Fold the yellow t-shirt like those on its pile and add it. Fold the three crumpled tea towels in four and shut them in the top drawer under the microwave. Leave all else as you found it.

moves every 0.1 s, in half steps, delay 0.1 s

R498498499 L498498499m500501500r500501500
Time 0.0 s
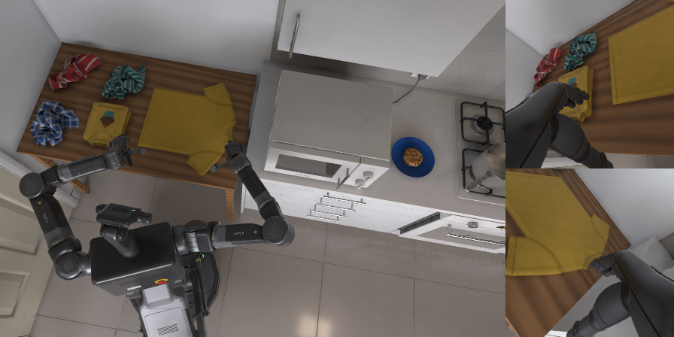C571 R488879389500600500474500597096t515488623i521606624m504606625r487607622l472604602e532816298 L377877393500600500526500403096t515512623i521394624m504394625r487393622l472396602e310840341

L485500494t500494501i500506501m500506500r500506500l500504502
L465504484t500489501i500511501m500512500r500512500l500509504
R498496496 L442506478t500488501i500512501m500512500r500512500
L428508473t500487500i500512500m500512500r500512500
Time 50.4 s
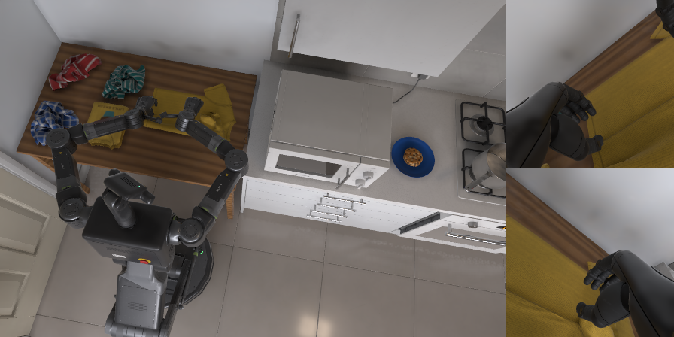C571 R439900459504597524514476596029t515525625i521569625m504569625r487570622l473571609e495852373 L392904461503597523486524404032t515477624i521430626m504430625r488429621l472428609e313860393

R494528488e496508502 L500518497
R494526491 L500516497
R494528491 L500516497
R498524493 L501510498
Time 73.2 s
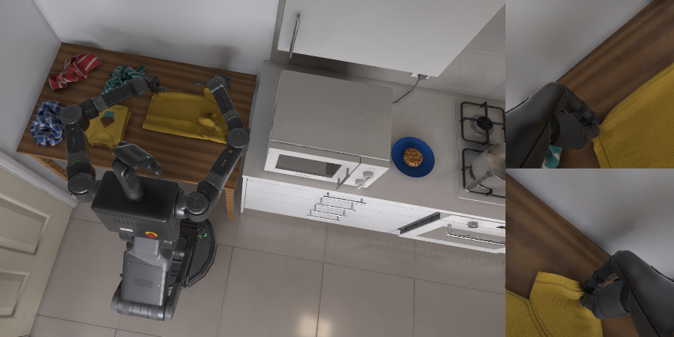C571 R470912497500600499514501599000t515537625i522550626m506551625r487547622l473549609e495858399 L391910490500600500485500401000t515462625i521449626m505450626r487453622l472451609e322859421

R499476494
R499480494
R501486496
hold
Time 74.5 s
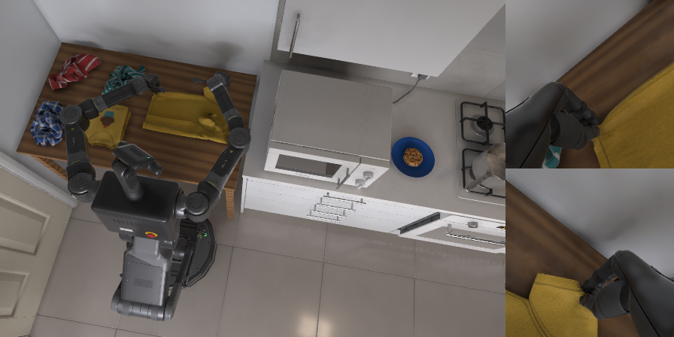C571 R470907497500600499514501599000t515537625i522550626m506551625r487547622l473549609e497856399 L391910490500600500485500401000t515462625i521449626m505450626r487453622l472451609e322859420

hold
hold
R500488490503500500500e510490497 L499494494503500500500
R499478484506500499500 L499490492506500499500
R498468479506500499500 L498488489506500499500
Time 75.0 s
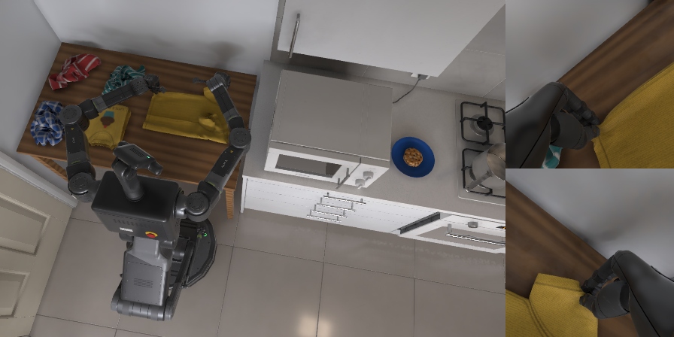C571 R470906496500600501514499599000t515537625i522550626m506551625r487547622l473549609e497855399 L391909490500600501485501401000t515462625i521449626m505450626r487453622l472451609e322859420

R497466478506500499500 L498486489506500499500
R497468473506500499500 L498488486506500499500
R497468470507500500500 L498488486508500499500
R495468466508500499500 L499488484508500499500
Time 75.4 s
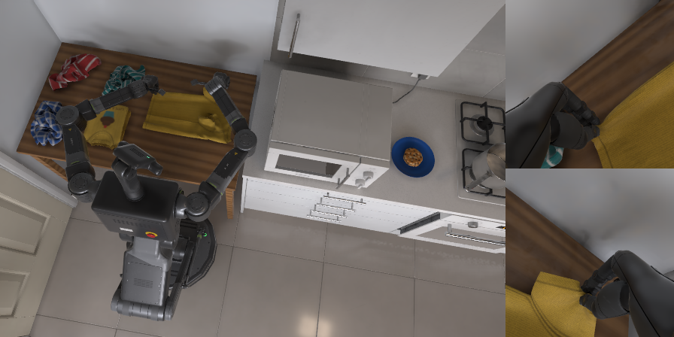C571 R469900492501600505515495599000t515537625i522550626m506551626r487547622l473549609e503852395 L391907488501600505485505401000t515462625i521449626m505450626r487453622l472451609e319859420

R494470464508500499500 L497490483508500499500
R495474459508500499500 L497490483508500499500
R496474455508500499500 L496492482508500499500
R495476449508500499500e534488470 L496492482508500499500
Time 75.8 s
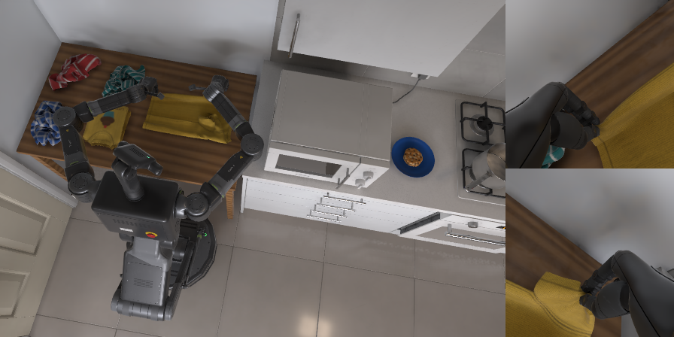C571 R468895484502599511515488598000t515538624i522551626m506551626r487547622l473549609e510850390 L391905485502599511485511402000t515462625i521449626m505450626r487453622l472451609e316860418

R493476445511500498500e532488469 L495494479511500498500e486498492
R492482442511500498500 L497494480511500498500
R503498500500500500500 L503496502497500500500
hold
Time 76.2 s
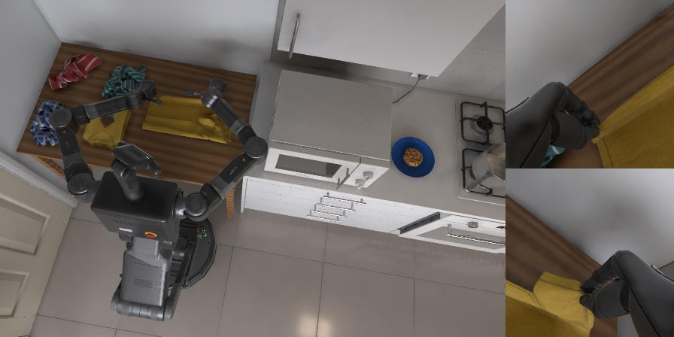C571 R467892479502599515515485598000t515538624i522551626m506551626r487547622l473549609e514849386 L390905482503598518486518403000t515462625i521449626m505450626r487453622l472451609e312860417

hold
hold
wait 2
L501496498
hold
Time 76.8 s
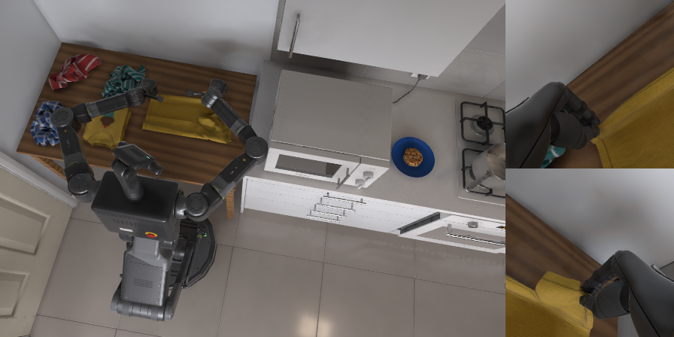C571 R467892479502599515514485598000t515538624i522551626m506551626r487547622l473549609e514849386 L390905483502599514485514402000t515462625i521449626m505450626r487453622l472451609e314859417

hold
L501498498
R502498501 L502498501 B499500500
R504498505 L504498505 B497501500
R504498508 L504498508 B495501500
R503496510 L505496511 B492502500
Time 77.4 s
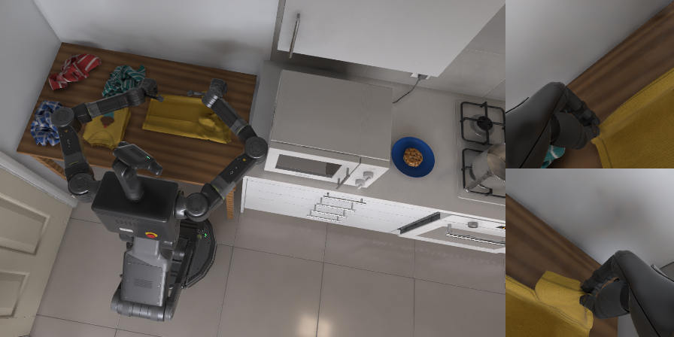C571 R468892480502599515514485598000t515538624i522551626m506551626r487547622l473549609e514849386 L391905484502599514485514402000t515462625i521449626m505450626r487453622l472451609e314859417

R502496514 L505496514 B491502500
R506498519 L507496518 B489502500
R508498523 L506498522 B488502500
R510500524 L510498524 B486502500
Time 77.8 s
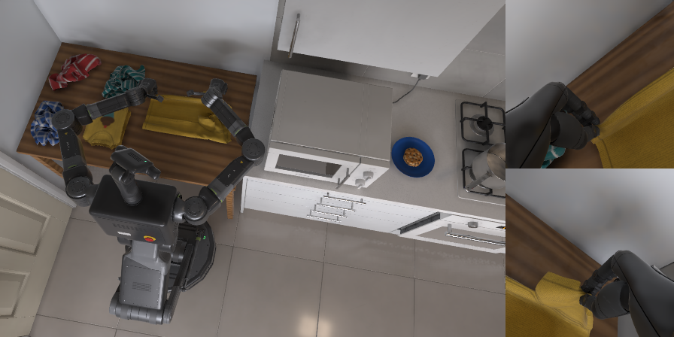C571 R467892479502599515514485598000t515538624i522551626m506551626r487547622l473549609e511849384 L390905484502599514486514402000t515462625i521449626m505450626r487453622l472451609e315859415

R508496526 L511496525 B485503500
R510496527 L509496529503500500500 B485503500
R510496527 L509496529 B484503500
R510498530 L509498531 B484503500
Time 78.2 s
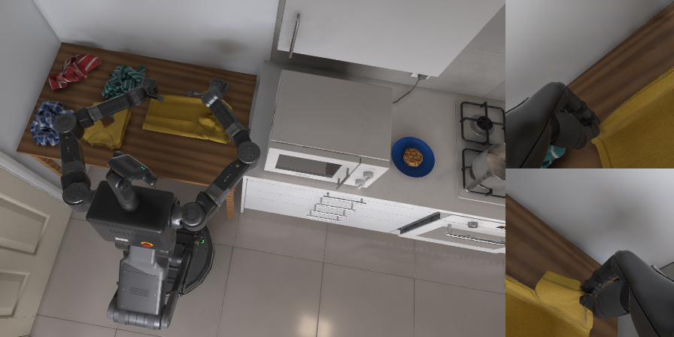C571 R467892479502599515514485598000t515538624i522551626m506551626r487547622l473549609e506850381 L391905484502599515485515402000t515462625i521449626m505450626r487453622l472451609e318860411

R512498531 L513498529 B483503500
R510496530 L512498528 B484503500
R510498527 L509498529 B484503500
R508496526 L507498528 B484503499
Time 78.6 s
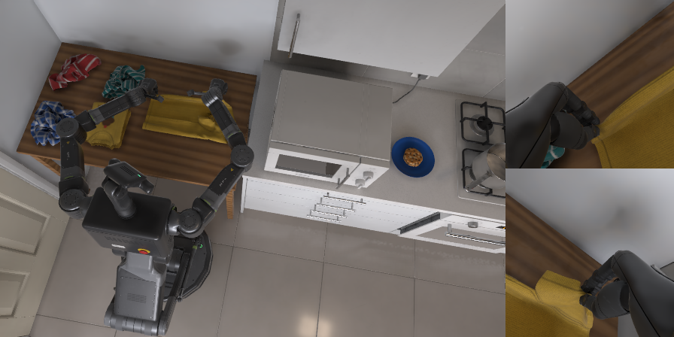C571 R467892479502599515514485598000t515538624i522551626m506551626r487547622l473549609e500850377 L391905484502599515485515402000t515462625i521449626m505450626r487453622l472451609e321860406

R510498527 L508498526 B485503499
R508496523 L511496523 B486503500
R507496520 L507496520 B488503500
R506498519 L506498519 B490502500
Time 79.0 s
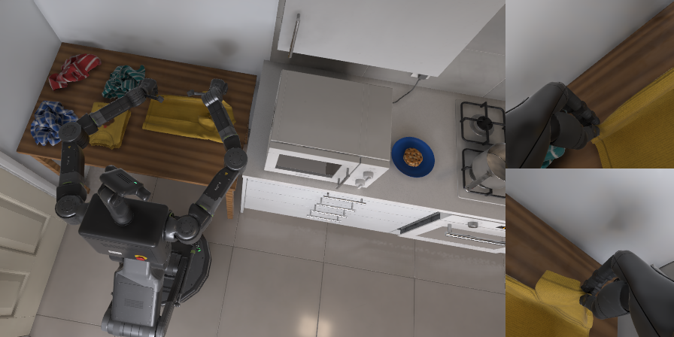C571 R467892479502599515514485598000t515538624i522551626m506551626r487547622l473549609e493851374 L391905483502599515485515402000t515462625i521449626m505450626r487453622l472451609e324860401

R507498515 L504498515 B491501500
R505498511 L505498511 B493501500
R505498506 L504496508 B495501500
R500496503 B497501500
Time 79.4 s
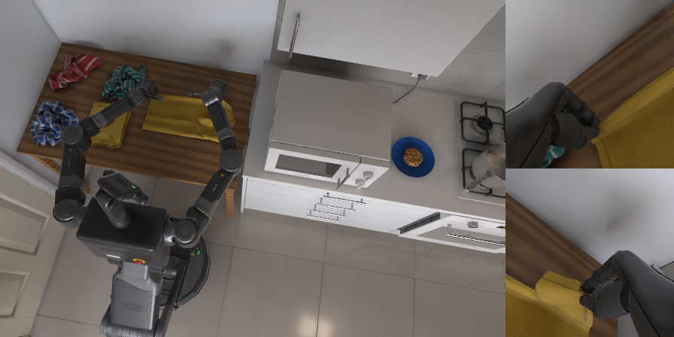C571 R468892479502599515514485598000t515538624i522551626m506551626r487547622l473549609e489851373 L391905483502599515485515402000t515462625i521449626m505450626r487453622l472451609e327860398

hold
R498498499
hold
hold
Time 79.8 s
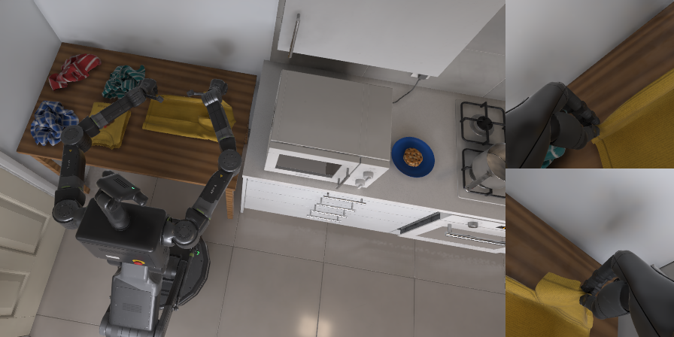C571 R467892479502599515514485598000t515538624i522551626m506551626r487547622l473549609e488851372 L391905484502599515485515402000t515462625i521449626m505450626r487453622l472451609e327860398

hold
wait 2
R498492489503500500500 L498496493503500500500
R497490478 L497496490
R496486468506500499500 L495496486506500499500
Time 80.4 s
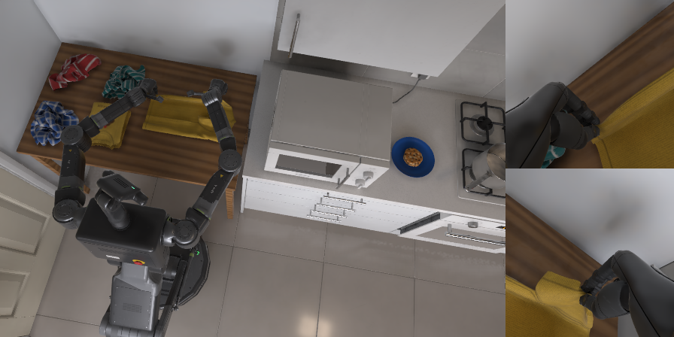C571 R467892479502599515514484598000t515538624i522551626m506551626r487547622l473549609e489851372 L391905483503599516485516402000t515462625i521449626m505450626r487453622l472451609e327860398

R496486462507500500500 L496496485506500499500
R495488459508500499500 L495496484508500499500
R495494456508500499500 L496496482508500499500
R494498454508500499500 L494498481508498499500
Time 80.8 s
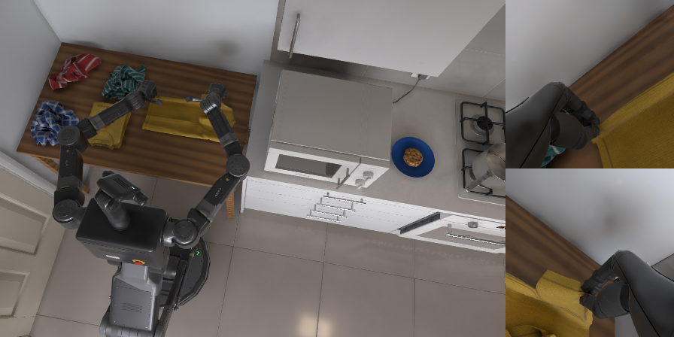C571 R467890472503598520514480597000t515538624i522551626m506551626r487547622l473549609e497851367 L390904481503598520485520403000t515462625i521449626m505450626r487453622l472451609e323861397

R493502452507500500500 L497500480508500499500
R493506452507500500500e533504472 L497502480508500499500
R492510450508500499500 L497502480508500499500
R492512450508500499500 L495504479508500499500
